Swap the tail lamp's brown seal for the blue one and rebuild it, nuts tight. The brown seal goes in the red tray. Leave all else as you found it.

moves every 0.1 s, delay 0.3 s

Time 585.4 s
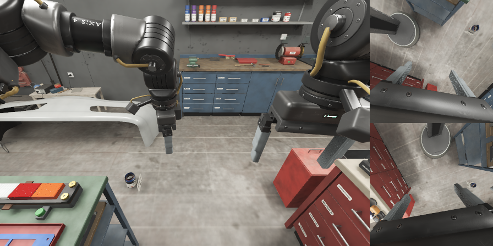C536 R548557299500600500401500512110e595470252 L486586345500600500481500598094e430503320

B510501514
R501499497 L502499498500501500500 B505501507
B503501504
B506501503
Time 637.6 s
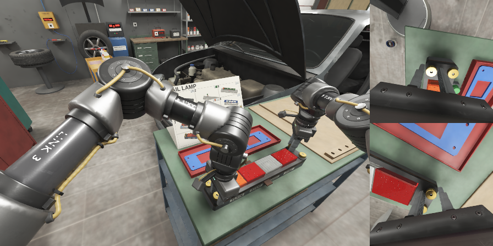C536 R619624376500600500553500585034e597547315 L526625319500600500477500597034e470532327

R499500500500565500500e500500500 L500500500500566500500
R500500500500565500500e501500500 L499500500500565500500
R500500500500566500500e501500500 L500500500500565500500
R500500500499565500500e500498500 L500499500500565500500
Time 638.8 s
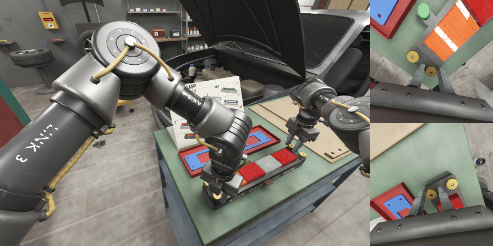C536 R619625375500600500505500400034e596549316 L526625319500600500574500433034e475518320

R500499500500565500500e500500500 L499500500500564500500e500500500
R500500500500565500500e500500500 L499500500500565500500e500500500
R500500500500566500500e500499500 L500499500500566500500e500500500
R500500500500566500500e500500500 L500499500500566500500e500500500
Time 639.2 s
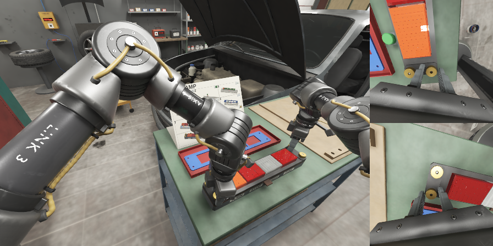C536 R619625375500600500422500438034e596549316 L526625319500600500488500401034e475519320

R500500499500566500500e500500500 L500500500500565500500e500500500
R499499500500565500500e499501501 L500500500500565500500
R499499500500561500500 L500500500500561500500
R500500500500541500500 L500500499500542500500
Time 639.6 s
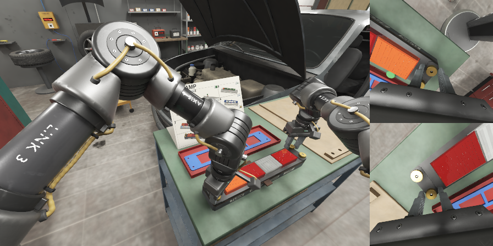C536 R619625375500600500402500518034e595549316 L526625319500600500418500443034e475518320

R500500500500519500500 L500499499500519500500
L499500500
hold
hold
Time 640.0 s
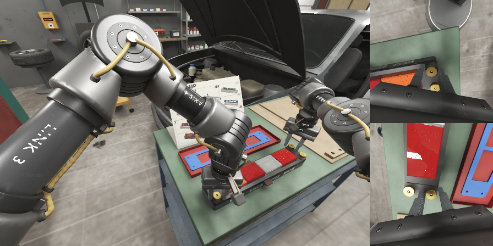C536 R619624375500600500432500573034e593551316 L526625319500600500400500504034e476516318

R500500500500500500466 L500500500500500500466
hold
hold
hold
hold
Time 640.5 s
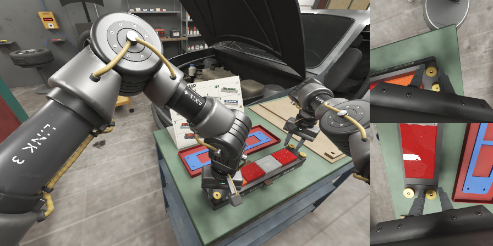C536 R619625375500600500435500576034e593552317 L526625319500600500400500508034e476516318

hold
R500499500500487500500 L500500500500487500500
R500499500500465500500 L500500500500465500500
R500499500500445500500 L500499500500445500500
R500499500500437500500 L500500500500437500500
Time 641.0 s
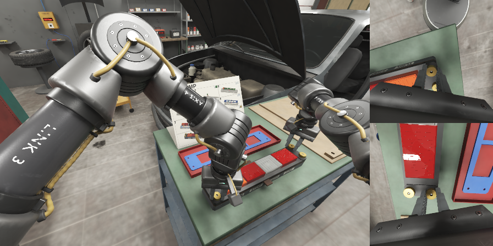C536 R619625375500600500435500576023e593552317 L526625319500600500400500508023e476516318

R500500500500435500500e510486495 L500500500500435500500
R500499500500434500500e504494498 L500500500500434500500
R500499500500435500500e500500500 L500499500500434500500
R500499500500435500500e499501500 L500499500500435500500
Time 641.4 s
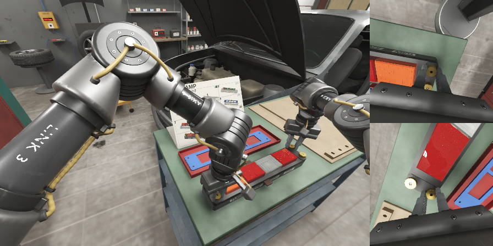C536 R619625376500600500404500528023e598546315 L526625319500600500412500453023e475520321

R500499500500435500500e500500500 L500499500500434500500
R500499500500435500500e500500500 L500500500500435500500
R500499500500435500500e500500500 L500500500500435500500
R500499500500435500500e500500500 L500500500500435500500
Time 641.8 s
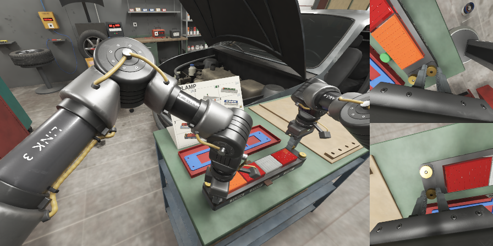C536 R619625375500600500415500447023e599545314 L526625319500600500477500403023e472525324

R500499500500435500500e500500500 L500499500500435500500
R500499500500435500500e500500500 L500499500500435500500
R500499500500434500500e500499500 L500500500500434500500e499502501
R500499500500435500500e500499500 L500500500500435500500
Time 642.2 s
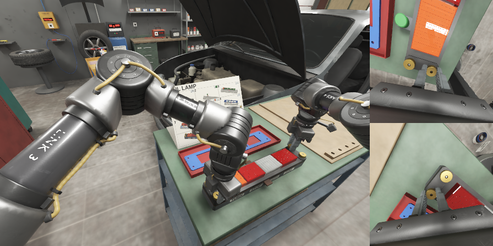C536 R619625375500600500484500401023e599545314 L526625319500600500558500419023e471530327

R500499500500434500500e499499500 L500500500500435500500e501495498
R500499500500434500500e499500500 L500500500500435500500e500499500
R500499500500435500500e499500500 L500500500500435500500
R500499500500435500500e499500500 L500499500500434500500e500500500
